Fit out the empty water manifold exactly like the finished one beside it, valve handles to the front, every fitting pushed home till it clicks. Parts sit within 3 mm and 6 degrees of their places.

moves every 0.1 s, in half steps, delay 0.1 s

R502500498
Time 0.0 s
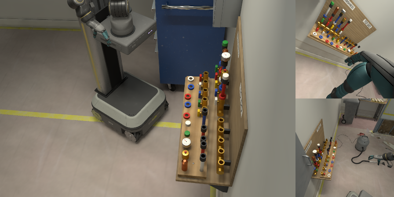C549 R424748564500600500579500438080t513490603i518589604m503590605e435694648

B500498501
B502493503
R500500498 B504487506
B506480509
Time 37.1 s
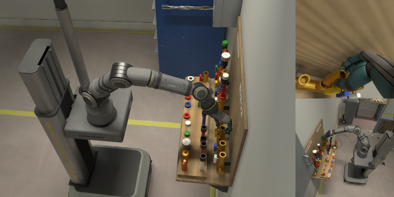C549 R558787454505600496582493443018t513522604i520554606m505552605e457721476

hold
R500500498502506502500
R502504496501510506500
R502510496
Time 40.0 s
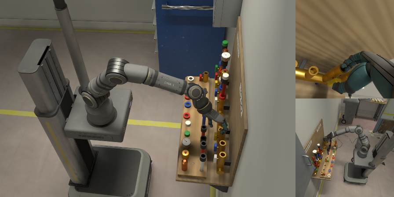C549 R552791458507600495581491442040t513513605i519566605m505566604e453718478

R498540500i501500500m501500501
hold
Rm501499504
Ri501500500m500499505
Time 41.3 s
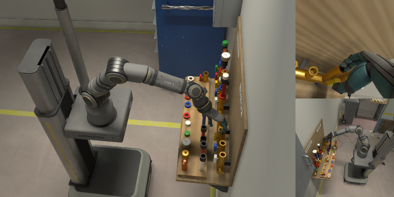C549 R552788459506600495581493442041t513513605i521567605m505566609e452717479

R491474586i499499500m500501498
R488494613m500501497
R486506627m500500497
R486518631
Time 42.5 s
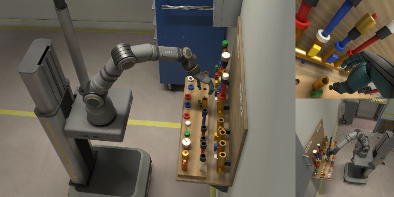C549 R546796523506600496581493442041t513513605i520566605m505566605e460719500

R500534631
R506536630e549562563
R514536629
R527538622
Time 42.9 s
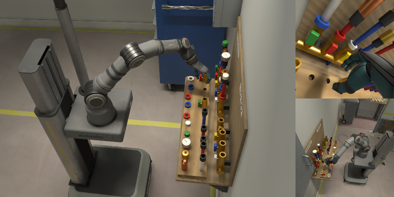C549 R547802547505600496581493442041t513513605i520566605m505566605e468729511

R537538609
R536540581
R530536550500498498500
R518522520
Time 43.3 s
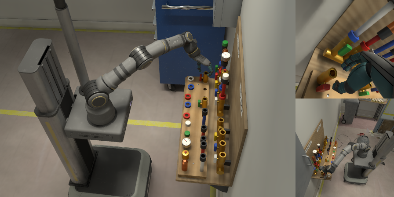C549 R553809563505600496581493442041t513513605i520566605m505566605e473745524

R509510505
hold
hold
hold
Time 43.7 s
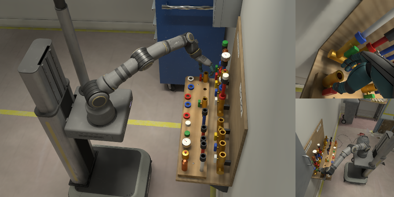C549 R554811564506600496581493442041t513513605i520566605m505566605e474747525

R500508500t500503500i500497500m500498500
R498516500t500505500i500495500m500496500
R498518500t500505500i500495500m500496500
R500512498t500505500i500495500m500496500
R500506498t500504500i500495500m500496500
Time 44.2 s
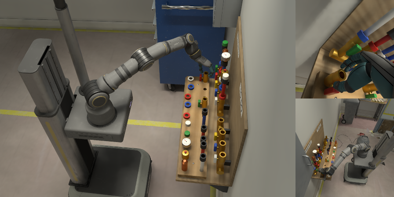C549 R554813564506600496582493443032t513517605i520561605m505563605e474748525

Rt500504500i500495500m500496500
Rt500504500i500495500m500496500
Rt500505500i500495500m500496500
Rt500505500i500499500m501496500
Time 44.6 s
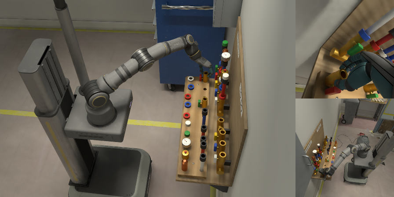C549 R554814564506600496581493442023t513521605i520556606m505558605e474748525

Rt500499500m501496501
Rt500502499i499498499m501500500
R500496498t500507498i499494499m500498499
R500480498t501512497i499493499m499497498
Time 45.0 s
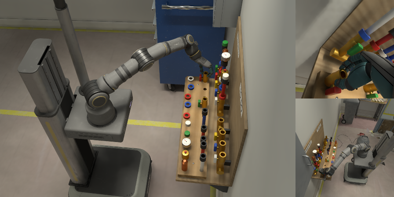C549 R554814564506600496581493442022t513521605i520556605m506556606e474748525

R498462498
R491440491
R483430478
R472426450t502511497i499493498m500496499e480422447
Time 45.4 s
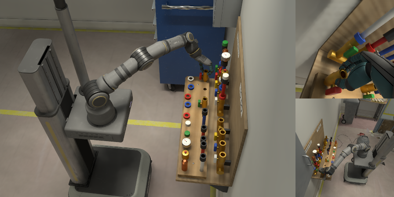C549 R553807563506600496582493443020t512523604i520555606m505556605e472742523

R463430423t502513496i499492497m500495498
R467436397t502514496i499491497
R474444386
R485452379
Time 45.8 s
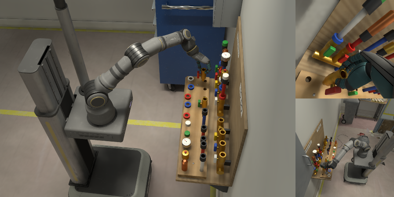C549 R548795550507600496582492443019t513523604i521555606m505555605e466727510

R493456376
R500460373
R506462374
R510464374
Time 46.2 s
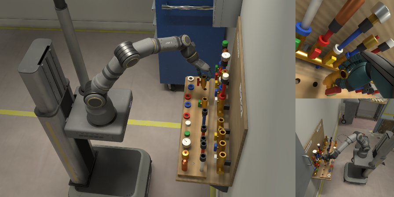C549 R547788528506600496582492443019t513523604i521555606m505555605e458717500

R514466375e469480454
R518468373
R520470373
R524474374
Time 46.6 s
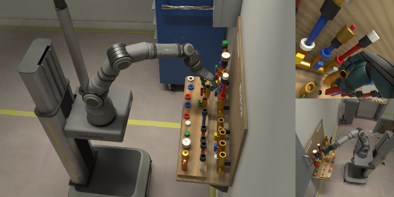C549 R549782506506600496582493443019t513523604i521555606m505555605e453714493

R526476374
R530484373
R534494375
R534512385
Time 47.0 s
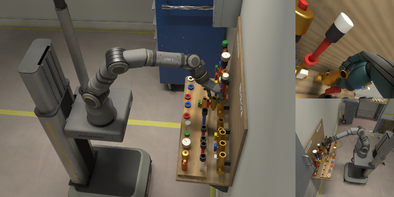C549 R554779484506600496582493443019t513523604i521555606m505555605e453716486

R532528403
R524540435
R515542464
R506530487
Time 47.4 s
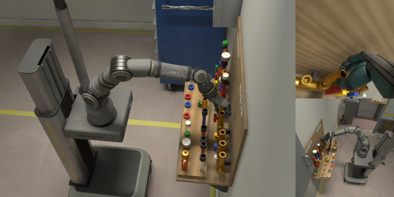C549 R559784469506600496582493443019t513523604i521555606m505555604e458720481

hold
hold
hold
hold
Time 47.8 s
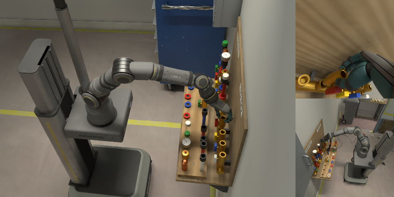C549 R560787468506600496582493443019t513523604i521555606m505555604e458720481

R500500500500510502500
R500504500498518502500
R500510500498516502500
R500516502e510510499
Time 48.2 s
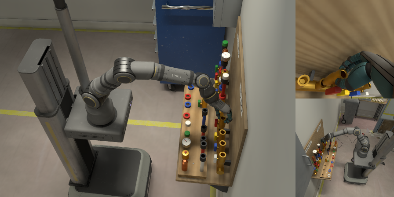C549 R560788468505600494577493437019t513523604i521555606m505555604e460721483

R500522500e509508495
R500526500
R500526500
R500524500
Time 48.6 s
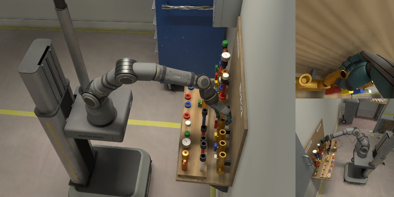C549 R560792468505600494577493436019t513523604i521555606m505555604e461722482

hold
hold
Rt503514496
hold
hold
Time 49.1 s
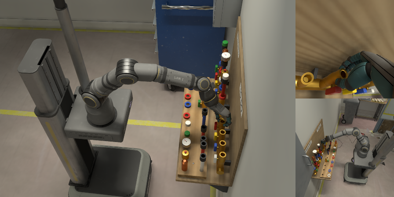C549 R560794468505600494577493436019t513523604i521555606m505555604e462723482

Rt501507499i499495499m500498500
Rt499500500i500499500m500500501
R500498498t500499500i500501500m500501500
R500496498t500499500i500502500m500502500
R500486498500498500500t500498500i500502500m500502500
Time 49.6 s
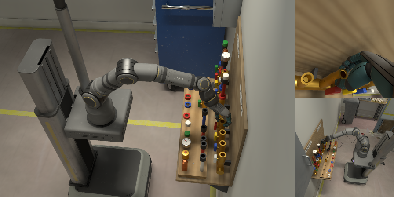C549 R560794468504600494577493436022t513521605i521557606m505556605e462723482

R498476500500496500500t500498500i500503500m500503500
R494470503502492500500t500492500i500509500m500509500
R487470508502488498500m500507500
R476480513502490498500i499506500
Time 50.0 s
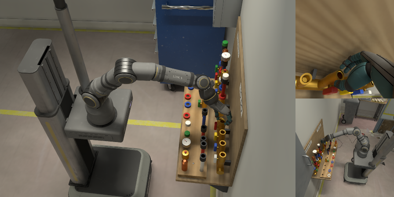C549 R559790469505600495579493439035t513516605i521564606m505564605e459721482

R471490519502492498500m500502500
R474502515
R485512510
R493520505
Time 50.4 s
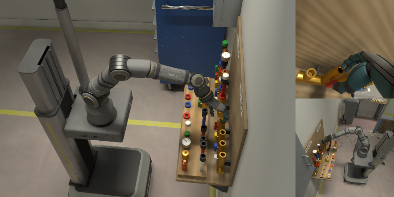C549 R555789471506600496581493442040t513513605i520566606m505565605e455718483

R498528502
R498532500
R496540500
R496540500i500499500
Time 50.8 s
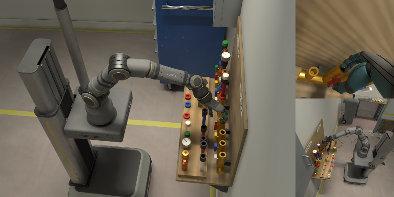C549 R554791472509600495581490442040t513513605i520567605m505566604e455717483

R496540498
Ri500498500
Rm501499502
hold
